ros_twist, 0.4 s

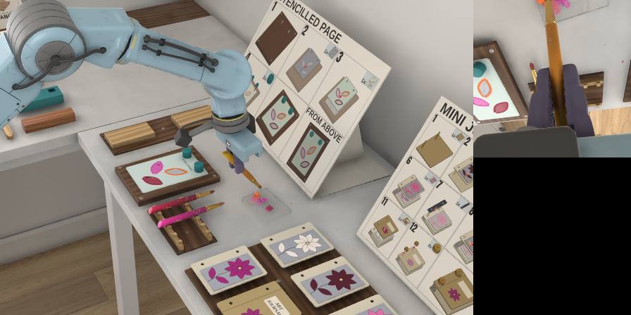R 674 -76 106, 11 -3 -99, -1 -100 2, 10. Camera 87 -1064 935, 42 70 -58, 86 -50 2

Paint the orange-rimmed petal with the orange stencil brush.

twist: {linear: {x: 0.026, y: 0.012, z: 0.004}, angular: {x: 0.06, y: 0.21, z: -0.03}}
gripper: {position: 0.000}
